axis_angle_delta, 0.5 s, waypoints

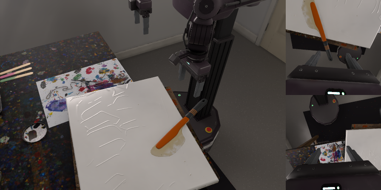R 368 65 257, 1 3 -100, 9 100 3, 86. L 337 382 178, 3 0 -100, 1 -100 0, 84. Camera 752 858 763, -31 -62 -72, -90 45 -1

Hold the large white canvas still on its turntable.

right position: -0.2 0.3 -2.3; rotation: 0.38 0.04 -0.92 21.4; gripper: 5.1
left position: -0.5 0.4 -0.8; rotation: 0.14 -0.95 0.29 7.1; gripper: 5.5
